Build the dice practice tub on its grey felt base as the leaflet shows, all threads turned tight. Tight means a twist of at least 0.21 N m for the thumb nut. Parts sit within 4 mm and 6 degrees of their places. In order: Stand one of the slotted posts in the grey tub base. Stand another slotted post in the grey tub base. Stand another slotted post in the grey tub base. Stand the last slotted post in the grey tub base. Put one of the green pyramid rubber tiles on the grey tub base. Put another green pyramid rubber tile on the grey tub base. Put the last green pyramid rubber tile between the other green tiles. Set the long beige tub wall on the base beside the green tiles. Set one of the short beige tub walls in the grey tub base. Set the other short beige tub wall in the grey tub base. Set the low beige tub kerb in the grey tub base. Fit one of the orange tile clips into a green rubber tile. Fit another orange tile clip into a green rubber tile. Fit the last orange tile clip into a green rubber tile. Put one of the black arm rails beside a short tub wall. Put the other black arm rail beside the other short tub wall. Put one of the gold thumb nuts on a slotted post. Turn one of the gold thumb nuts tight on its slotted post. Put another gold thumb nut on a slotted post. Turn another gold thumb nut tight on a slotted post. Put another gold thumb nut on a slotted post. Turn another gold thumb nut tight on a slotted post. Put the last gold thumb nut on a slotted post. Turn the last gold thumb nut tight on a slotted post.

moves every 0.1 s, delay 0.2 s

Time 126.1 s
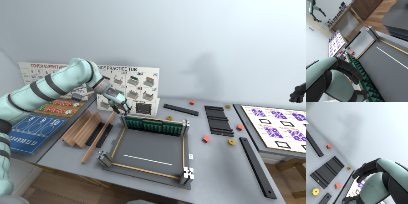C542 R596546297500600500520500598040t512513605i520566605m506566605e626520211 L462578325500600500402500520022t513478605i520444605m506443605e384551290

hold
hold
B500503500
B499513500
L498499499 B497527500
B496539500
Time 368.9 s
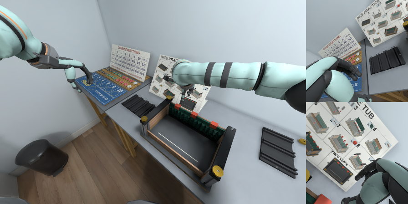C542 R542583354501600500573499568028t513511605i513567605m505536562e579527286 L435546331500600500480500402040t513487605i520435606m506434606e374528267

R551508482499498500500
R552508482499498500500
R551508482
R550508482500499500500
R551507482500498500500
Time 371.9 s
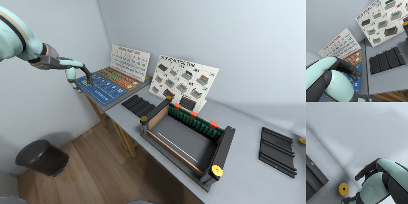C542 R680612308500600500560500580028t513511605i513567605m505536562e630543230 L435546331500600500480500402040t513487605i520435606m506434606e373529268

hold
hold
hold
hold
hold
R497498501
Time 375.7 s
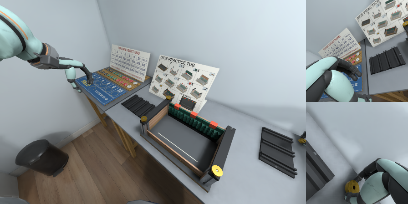C542 R680621311501600500558500582013t513521604i513558605m505536555e629548235 L435546331500600500480500402040t513487605i520435606m506434606e373529268

R478476499500490500500
R474480498500488501500
R473484499500487501500
R472487499500487500500
R469488499500486500500
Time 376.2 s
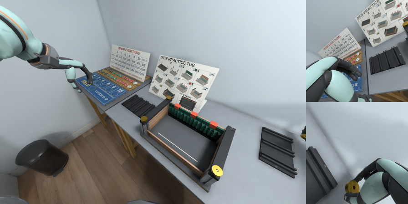C542 R670609311501600500543500590014t513521604i513558605m505537553e631540227 L435546331500600500480500402040t513487605i520435606m506434606e373529268

R467488499500484501500
R464487499500482501500
R462486499500481500500
R461486499500481500500
R461487499500482501500
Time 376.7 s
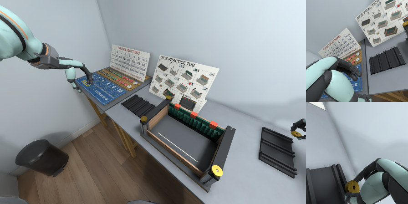C542 R655604311501600500518500598014t513521604i513558605m505537553e631536222 L435546331500600500480500402040t513487605i520435606m506434606e373529268

R461486499500482501500
R460486499500481501500
R461486499500481501500
R461486499500481501500
R461486499500481501500
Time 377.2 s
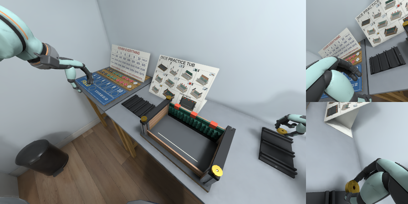C542 R633597311501600501482499598014t513521604i513558605m505537553e630533218 L435546331500600500480500402040t513487605i520435606m506434606e373529268

R461486499500481500500
R461486499500481500500e499498510
R461486499499481501500
R462486499499482501500
R465488499500483501500
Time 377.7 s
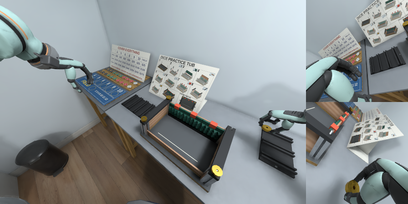C542 R610590311501600501446500584014t513521604i513558605m505537553e630532222 L435546331500600500480500402040t513487605i520435606m506434606e373529268

R471489499500486500500
R477491499500489500500
R480493499500491501500
R483493499500492501500
R484494499500492500500
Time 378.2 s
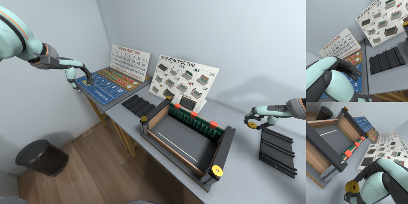C542 R595585311501600500426500567014t513521604i513558605m505537553e630532226 L435546331500600500480500402040t513487605i520435606m506434606e373529268

R484494499500492500500
R484495499500492500500
R483496499500492500500
R484497499500492501500
R485499499500493501500
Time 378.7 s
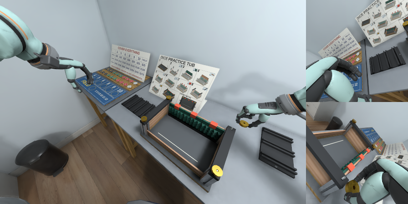C542 R586582311500600500416500555014t513521604i513558605m505537553e629533231 L435546331500600500480500402040t513487605i520435606m506434606e373529268

R489503499500495500500
R492507499501497500500e499502505
R496505498e499499502
R499500498500499500500
hold
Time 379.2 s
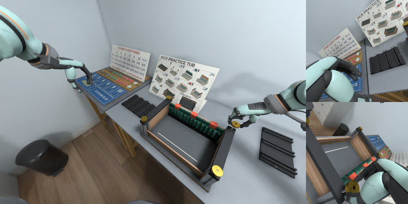C542 R578584311500600501411499545014t513521604i513558605m505537553e628535235 L435546331500600500480500402040t513487605i520435606m506434606e373529268

hold
hold
hold
R501499499
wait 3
R500501499501500499500
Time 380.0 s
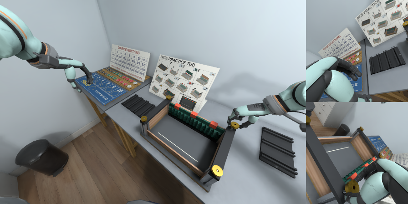C542 R578584311500600501410500544014t513521604i513558605m505537553e628534235 L435546331500600500480500402040t513487605i520435606m506434606e373528267

R500504498502500499500
R500505498
R500505499
R499505499
R499505499
R500502499
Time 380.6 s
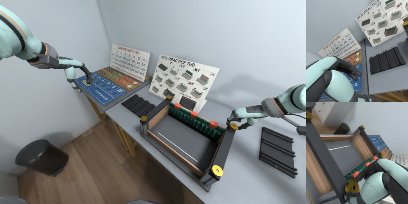C542 R578587311501600502410500544014t513521604i513558605m505537553e628535235 L435546331500600500480500402040t513487605i520435606m506434606e373528268

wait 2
Rt501510498i501490498
Rt500503499i500497499
Rt500499500i500501500
Rt500499500i500501500
Rt500498500i500502500
R500499499t500498500i500502500
Rt500495500i500505500m500500501
Ri500504500m500499505
Rm500499506
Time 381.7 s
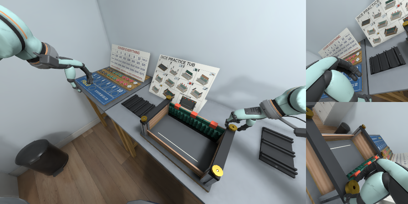C542 R578589311501600502410500544018t513518604i512561605m505537553e629536235 L435546331500600500480500402040t513487605i520435606m506434606e373529268

Rm500499506
R499499499m500500505
R494499502499500500500
R489499505498500500500
R489498501
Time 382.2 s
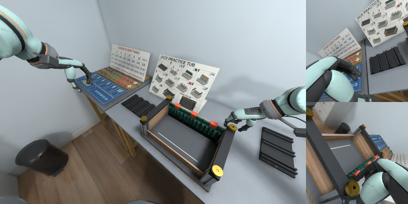C542 R578589311501600502410500544023t513515604i512564605m505536560e628536235 L435546331500600500480500402040t513487605i520435606m506434606e373528267

R490498495
R489499494t500508500
R488499497500499500500t501510500
R487498502t501512499
R488499507t499514499
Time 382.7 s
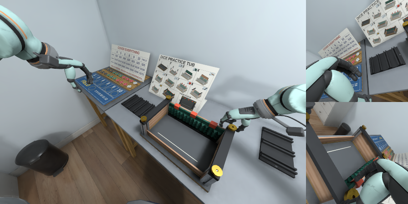C542 R573589311501600500410501544031t512507605i512564605m505536562e627536238 L435546331500600500480500402040t513487605i520435606m506434606e373529268

R492499511t497515499
R498499514500499500500t493512499
R505499513t491508499
R510499509t491502499
R512499502501499500500t494498500
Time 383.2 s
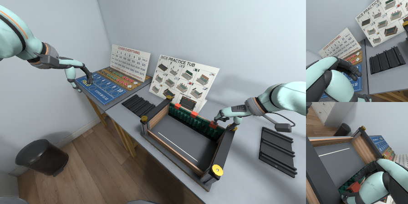C542 R569589315501600500410501544017t518520604i512564605m505536562e627538244 L435546331500600500480500402040t513487605i520435606m506434606e374529268

R512498496t497495500
R510498492500499500500t499493501
R507499490500499500500t502491501
R503499489t504489502
R500499487t507489502
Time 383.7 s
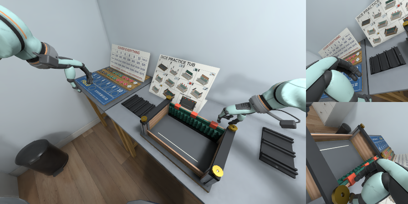C542 R575589316501600500409501542014t506524603i512564605m505536562e627538242 L435546331500600500480500402040t513487605i520435606m506434606e373528267

R496499487t510492502
R493498488500499500500t513497501
R489498492t514502501
R487499497t511505500
R487499503t506507500
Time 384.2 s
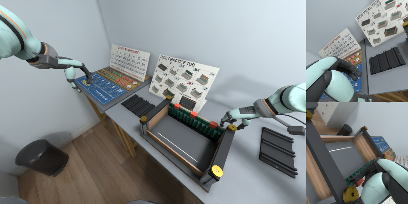C542 R574589311501600501409501541031t511507604i512564605m505536562e627537239 L435546330500600500480500402040t513487605i520435606m506434606e373528267

R490499506500499500500t502507499
R494499509t499507500
R499499511
R504499511
R509499509500499500500t493501500
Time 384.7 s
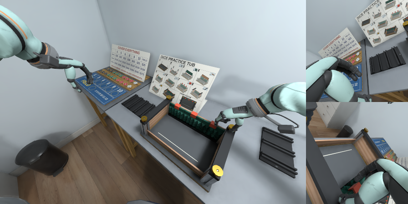C542 R569589314501600500408501540023t523515604i512564605m505536562e626538244 L435546331500600500480500402040t513487605i520435606m506434606e373529268

R513499505t491497500
R515500500t490493501e501496496
R514500494501499500500t488488502e503496491
R512500489t489483502
R509501486500499500500t493479502
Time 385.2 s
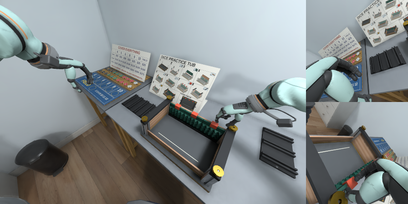C542 R574589317501600500408501539009t515529602i512564605m505536562e627538243 L435546331500600500480500402040t513487605i520435606m506434606e374529267

R504501485t500477502
R499501487t504482501
R494499490t508490501
R491498493500499500500t509497501
R489499497t508502501
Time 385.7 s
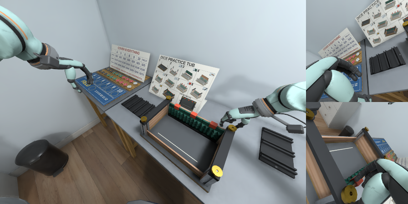C542 R574590311501600500408501538032t505505603i512564605m505536562e627537239 L435546331500600500480500402040t513487605i520435606m506434606e373528267

R489499501t506507501
R490499505t504511501
R493499509t501514501
R497499512500499500500t497516500
R502499513t493516500
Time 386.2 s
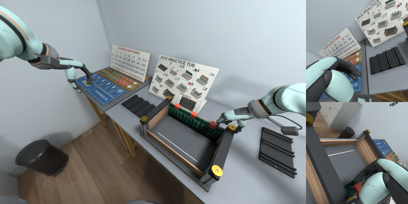C542 R569590312501600500407501537035t519502604i512564605m505536562e626538243 L435546331500600500480500402040t513487605i520435606m506434606e373529268

R508499512t488515499
R512500509t484510499
R515500502501498500500t485500500
R514500495t488495500
R510500489500499500500t492490501
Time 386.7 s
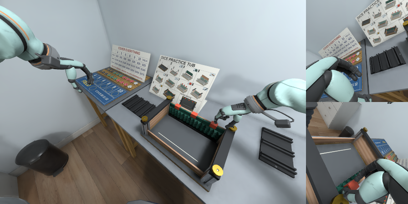C542 R572589317501600500407501537012t519526603i512564605m505536562e626539246 L435546331500600500480500402040t513487605i520435606m506434606e374529268

R506499487t496486502
R503499487500499500500t500484502
R499500487t504484503
R495499487t509489502
R491499490t513495502
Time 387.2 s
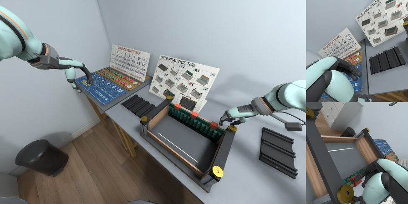C542 R575589313501600500406501535018t499520602i512564605m505536562e627538240 L435546331500600500480500402040t513487605i520435606m506434606e373528267

R489499495500499500500t515502502
R487499500t516507501
R487499505t512511501
R491499510t507515500
R496499512t502515500
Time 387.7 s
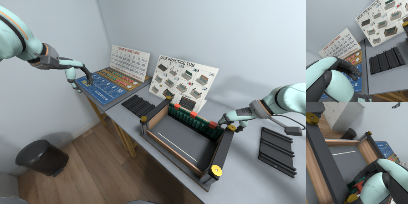C542 R570590311502600501406501534035t516502604i512564605m505536562e627539242 L435546331500600500480500402040t513487605i520435606m506434606e373529268

R503499512500499501500t496513499
R509500510t493509499
R513500506500499500500t491503500
R514500501t490496501
R513501495t489490502e502495494
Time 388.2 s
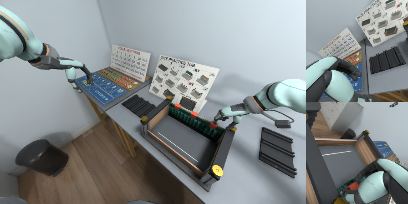C542 R571590316501600500406501533013t523525602i512564605m505536562e626540246 L435546331500600500480500402040t513487605i520435606m506434606e374529268

R512501491501499500500t490485503e503495491
R509501488t492479504e503500492
R508501487500499500500t496474504
R513501488t500469505
R517501489t505465505
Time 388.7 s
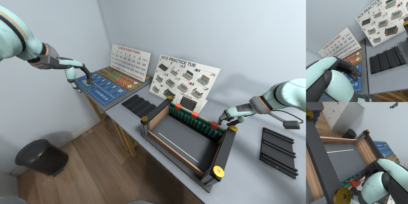C542 R575589314501600501405500532004t508534600i512564605m505536562e628538242 L435546331501600500480500402040t513487605i520435606m506434606e374529267

R513502490t511466503
Rt511488500
R500499499t505507500
Rt502514501
Rt500513500
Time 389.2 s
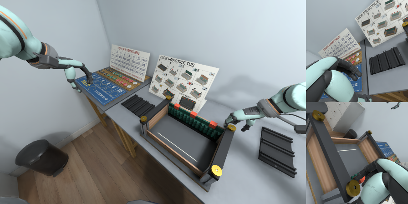C542 R578590311500600501405500532038t511500604i512564605m505536562e627538239 L435546331500600500480500402040t513487605i520435606m506434606e373529268

hold
hold
R495498501
R489498503
R489498499
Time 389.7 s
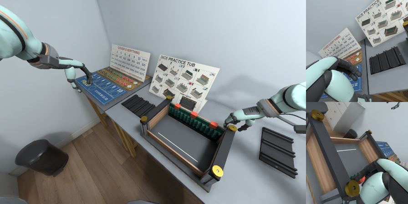C542 R578590311501600500405501532024t512514604i512564605m505536562e628538239 L435546331500600500480500402040t513487605i520435606m506434606e373528267

R490499493
R489499492t501507500
R486498494t502509500
R484498500t502512500
R485499506t501513500
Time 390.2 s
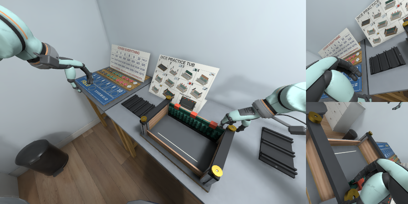C542 R573590310501600500405501532031t511507604i512564605m505536562e627538240 L435546331500600500480500402040t513487605i520435606m506434606e373529267

R490499512t498513499
R496499516500499500500
R504500515t496503499
R510499511t498496500
R513498504t499494501
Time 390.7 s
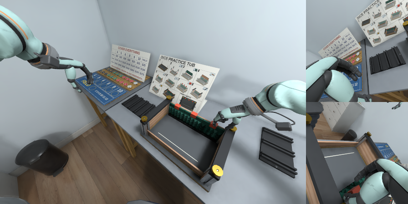C542 R568590315501600500405501531017t514521604i512564605m505536562e625540247 L435546331500600500480500402040t513487605i520435606m506434606e373529268

R514498498
R512499493t501494501
R509499489t502493501
R506499487t504492501
R502499486t506493500
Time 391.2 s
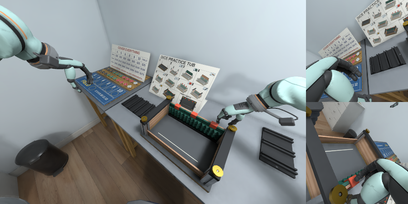C542 R574590316501600500405501531018t510519604i512564605m505536562e626540245 L435546331500600500480500402040t513487605i520435606m506434606e373528267

R497499485t509497500
R493499487t509501500
R489498491t508505500e500496499
R486498495t505506500
R486499501t502507500
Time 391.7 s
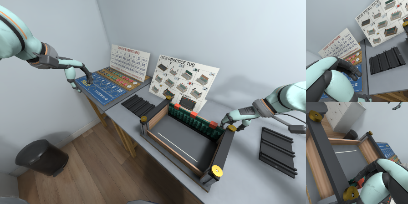C542 R574590310501600500405501531030t514508604i512564605m505536562e627538240 L435546331500600500480500402040t513487605i520435606m506434606e373528268

R487499506t500506500
R492499511t498505500
R497499514t496504500
R504499514
R510499511t494500500
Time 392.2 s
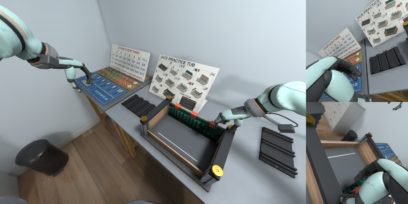C542 R568590313501600500405501531021t519516604i512564605m505536562e626539246 L435546331500600500480500402040t513487605i520435606m506434606e373529268

R514499505t494497500
R516499499t494494500
R514499493t496492500
R510499488t498492500
R506499487t501491501
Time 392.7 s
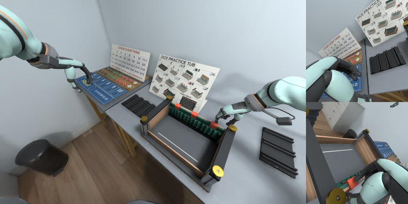C542 R573590317501600500405501531017t511520604i512564605m505536562e626540246 L435546331500600500480500402040t513487605i520435606m506434606e373528267

R503500486t505490501
R507499487t508490502
R510498490t511495501
R506498495t507500501
Rt502504500
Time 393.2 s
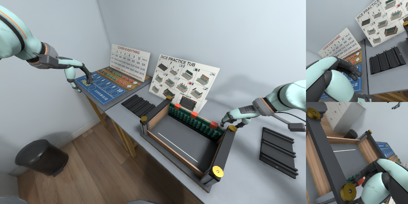C542 R577590312501600500405501531027t508511604i512564605m505536562e627539240 L435546330500600500480500402040t513487605i520435606m506434606e373528267

Rt500505500
R500499500t499504500
R500498499500501500500
R501498498500505500500
R501498498500510500500
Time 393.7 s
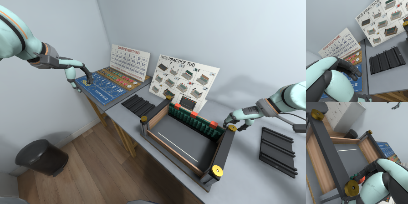C542 R578590311501600500405501531024t513513605i512564605m505536562e628539239 L435546331500600500480500402040t513487605i520435606m506434606e373529267

R500497499500512500500
R500497500500511500500
R500498500501507500500
hold
R499499498500500500500
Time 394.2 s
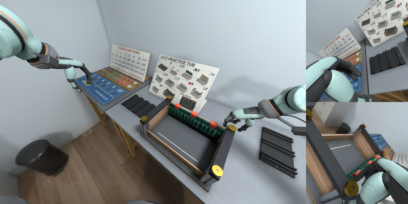C542 R579589311501600500411501546023t513514605i512564605m505536562e628537236 L435546331500600500480500402040t513487605i520435606m506434606e373529268

Rt500503500i500497500
R500498499t500505500i500495500
Ri500495500
Rt499505500i500495500
Rt499505500i500495500
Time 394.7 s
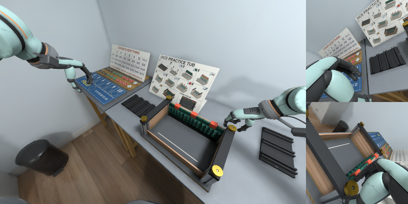C542 R578589311501600500412501548020t513516605i512562605m505536562e629537236 L435546331500600500480500402040t513487605i520435606m506434606e373529268

Rt499500500i500495500
Rt501506499i501494499
Rt502519494i503482494m500500498
Rt503530488i505472488m500500497
Rt503533486i505470486
R500498499500501500500t503533486i505469486m500500497
R501498499500508500500i506469485m500500497
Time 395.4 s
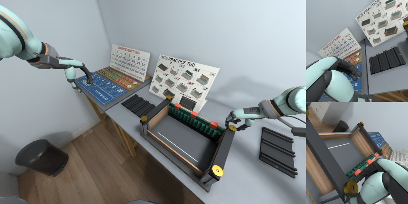C542 R579589311501600500412501548013t513521604i513556605m505536561e629537236 L435546331500600500480500402040t513487605i520435606m506434606e373529267

R503499499500516500500
R503499498500519500500t504532486m500500497
R502498498500518500500e500490492
R503498499501511500500
R503499499501504500500t508532486m500500498
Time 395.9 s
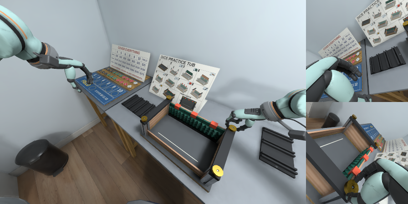C542 R579589311501600500425501567012t510522604i513557605m505536556e629534232 L435546331500600500480500402040t513487605i520435606m506434606e374529268

hold
hold
R502498499500509500500
R502499498500517500500m500501499
R502499498500520500500
